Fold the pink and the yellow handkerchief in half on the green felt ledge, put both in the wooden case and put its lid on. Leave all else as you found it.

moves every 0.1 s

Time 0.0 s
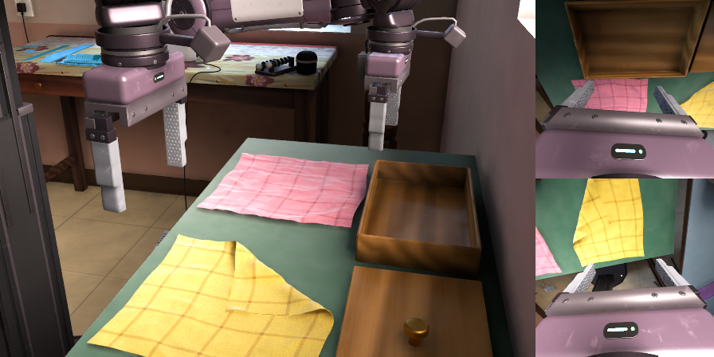C524 R469564389500600500464500407110e408466358 L545576459500600500464500407110e470536508

R499499501 L499499501
R499497501 L499497501
R500491501e503492501 L499491501e503490499
R500483502e504484501 L499484502e502482500
R499477502e503479501 L499477502e503477499
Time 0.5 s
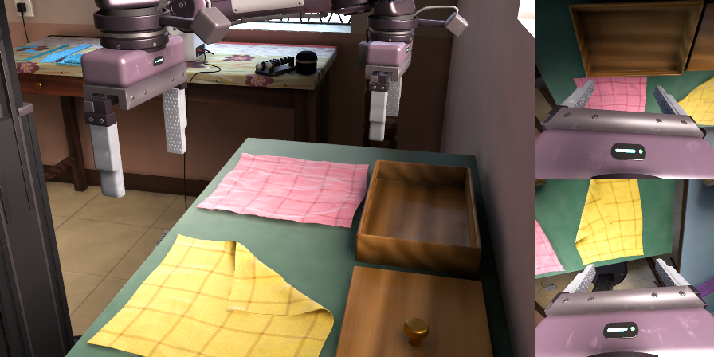C524 R469559389500600500464500407110e408463358 L545571459500600500463500407110e470532508

R498474502e501478500 L499474502e503477498
R499476501e502480500 L499476501e503477498
R499479501e503480501 L499478501e503477499
R499480501e503480501 L500480501e503477499
R500480502e503480501 L500480501e503478499
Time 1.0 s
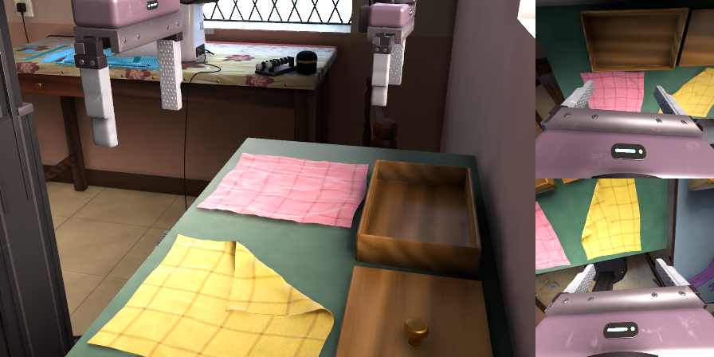C524 R469546389500600500464500407110e408451358 L545558459500600500464500407110e470520508

R499480502e503481501 L499481502e502479500
R499479501e503481501 L499480502e502478500
R499481501e503480501 L499481501e503478499
R499486501e505482501 L499485501e503479500
Re505490501 Le502486500
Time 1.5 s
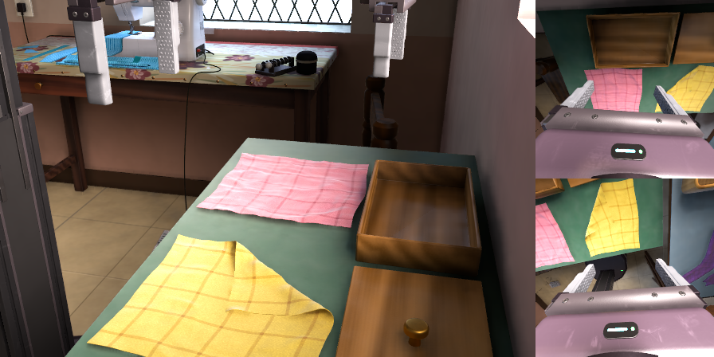C524 R469537389500600500464500407110e408440358 L545549458500600500463500407110e470510508

R500498502 L499498502
hold
hold
R499498501
L499499502
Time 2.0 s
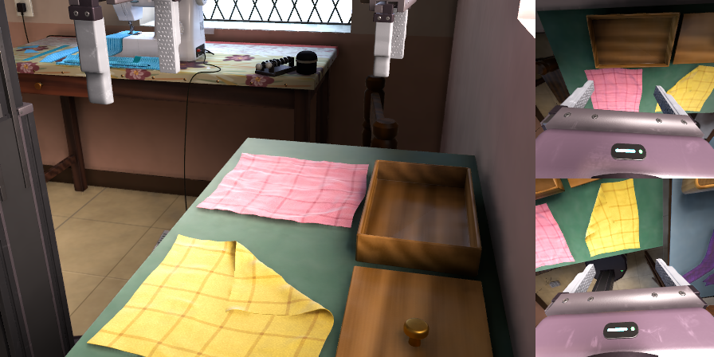C524 R469537389500600500464500407110e408439358 L545549459500600500464500407110e470509508

L494502507499500499500
L487507513499500498500
L479513521499500497500
L473517527499500496500
L470518529498500496500
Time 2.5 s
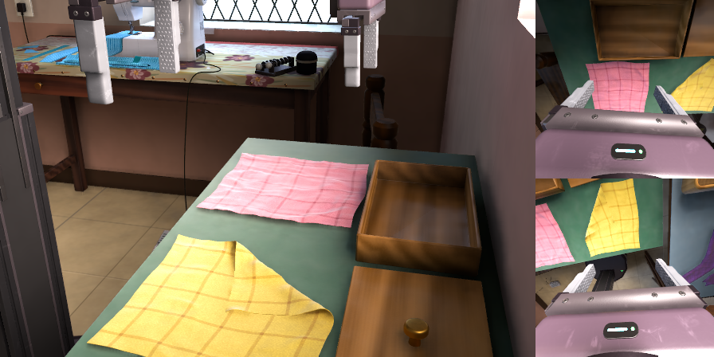C524 R469537389500600500464500407110e408439358 L535556468506600498464500407110e459517516

L469519530498500496500
L470519530499500497500
L471519528499500497500
L475516524498500497500
L481511518499500497500
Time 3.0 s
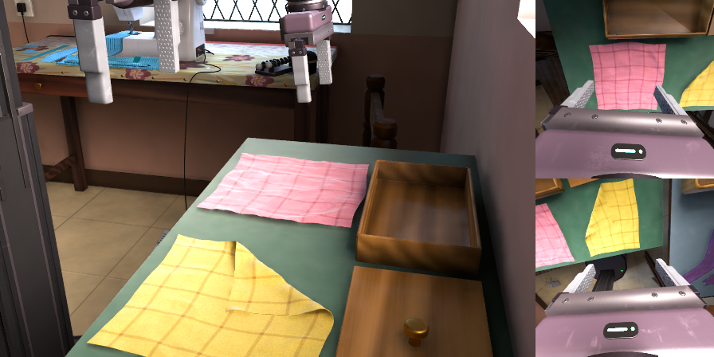C524 R469537389500600500464500407110e408439358 L519565483512599495464500407110e438525530

L490506510
L497502504
hold
hold
hold
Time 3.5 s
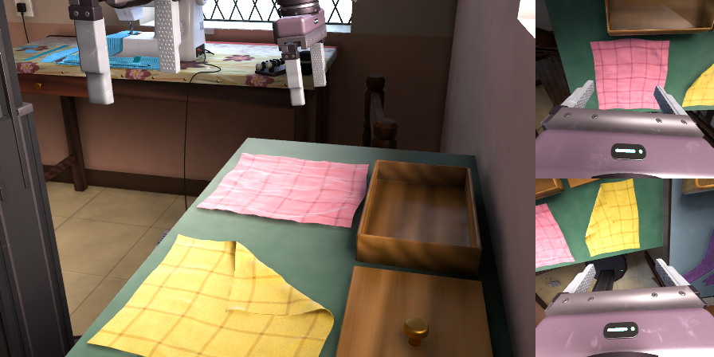C524 R469537389500600500464500407110e409439358 L518567484513599495464500407110e435525533

L498499502
B502499501
B508496504
B519490509
B529484514
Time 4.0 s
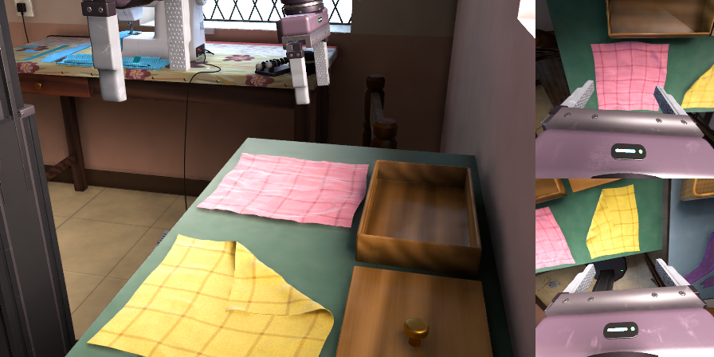C524 R474536387500600500465500406110e413439355 L521566483514599495465500406110e437525531

B537480518
R502502497 B542478521
B544478521
B541479520
B535482517
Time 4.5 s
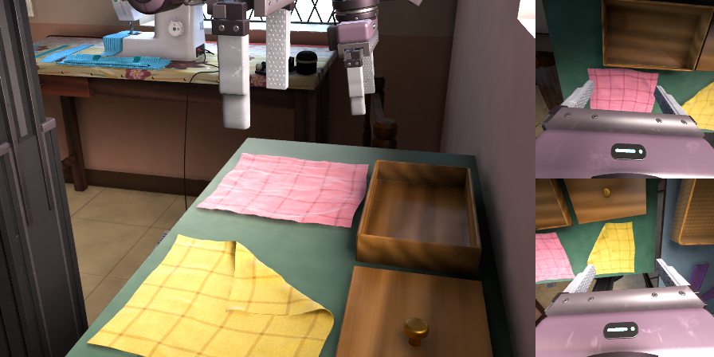C524 R501538372500600500473500404110e441439338 L540567471513599497473501404110e451525515

B527486514
B518491509
B508496504
hold
hold
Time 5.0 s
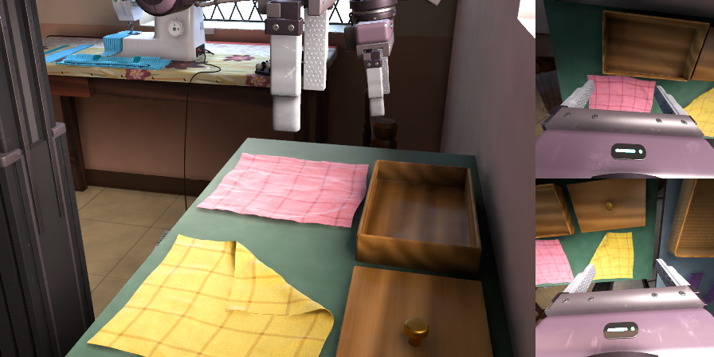C524 R508537370500600500475500403110e451439332 L545566470514599497475500403110e456525509

hold
hold
hold
hold
hold
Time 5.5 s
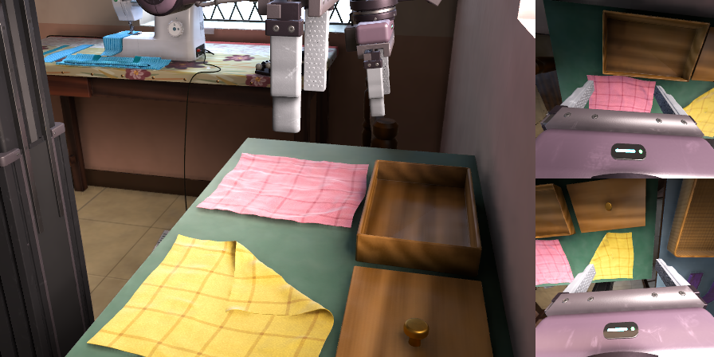C524 R508537369500600500475500403110e452439332 L545567470513599497475500403110e457525509

hold
L498499502
R499499502500500500493 L499500502500500500493
R498503506500497500500 L497502503500503500500
R496508513500494500485 L493504506500506500485
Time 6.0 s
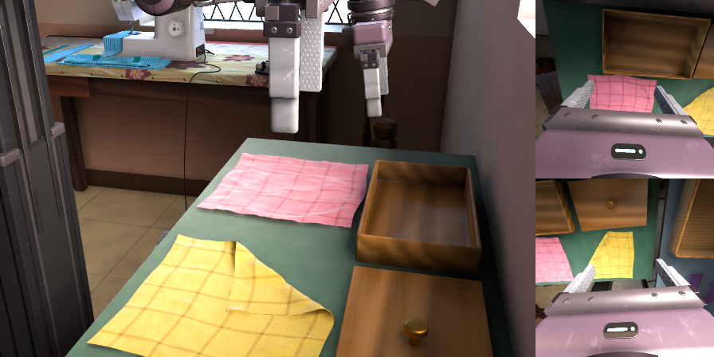C524 R508538371500600500478500402110e452440332 L544567471513599497472501404108e456525509

R492514524500490500500 L486507511501511501500
R488520533500485500479 L481510516501515501487
R486523538500482500500 L478512519501517501500
R486524540500481499493 L476513519502519501492
R487525540500481499500e532510518 L476513519502519501500
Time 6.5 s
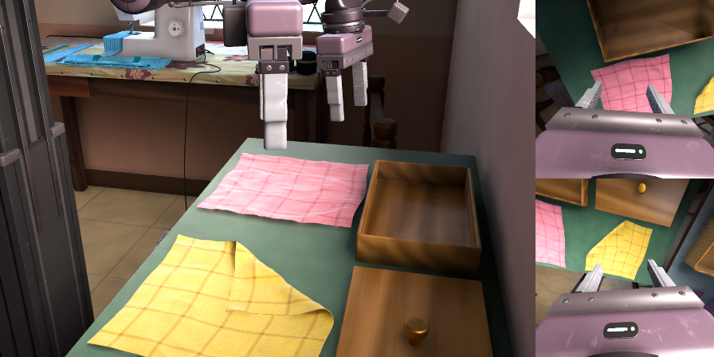C524 R501551390500600500509500400081e463444336 L533573479510599496443502418080e445524511

R487525540500481500493 L477513519501519501493
R487525540500481500500 L477513519501519501500
R486526540500481500492 L476514519502519501493
R486525540500481500500 L476514519502519501500
R486525540500481499493e529519532 L477513519501519501492
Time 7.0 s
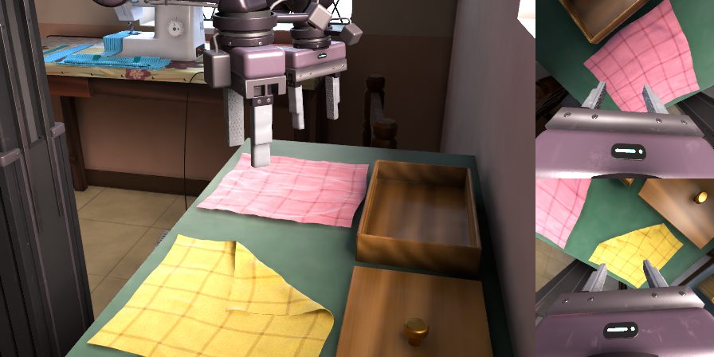C524 R495564410500600500542500409066e480453350 L521581488507600495419503441066e434522515

R486525539500482499500e526520533 L477513519501519501500
R486525539501481500493e523520536 L476513519502519501493
R487525539500481500500e520522537 L476513519502519501500
R487525539500481500492e516524540 L477513519502519501493
R486525539500481500500e513523541 L477513519502519501500
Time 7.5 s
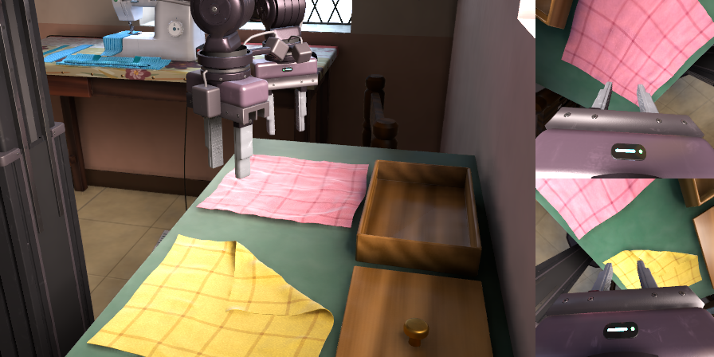C524 R487580434500600500574500433044e493466372 L507589500504600497402503479044e426518525

R486525539500481500493e510522542 L476514518501519501492
R486525539501481499500 L476514518501519501500
R487525538501482499496e498528535 L476513518502518501497
R487524536500482500500e491534530 L477512518502518501500
R487522533500483500500e486535525 L479511516501517501500
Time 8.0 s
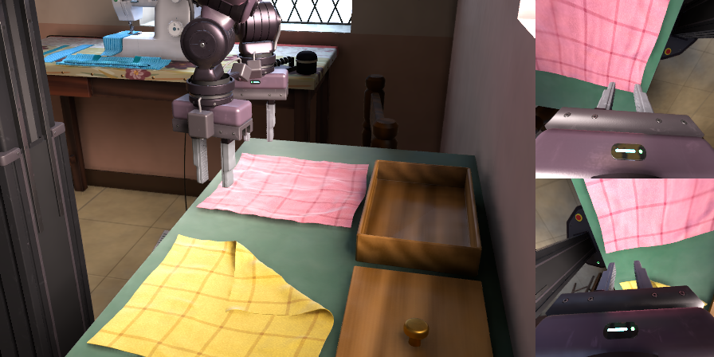C524 R479594456500600500593500464033e493481393 L495596511501600499401501515033e424510545

R490517526500487499500e486529517 L483509511501513501500
R494511516500492499500e489521509 L489505507501508500500
R496505507501496500500e494511504 L494502503501504500500
hold
L500499499500500500500
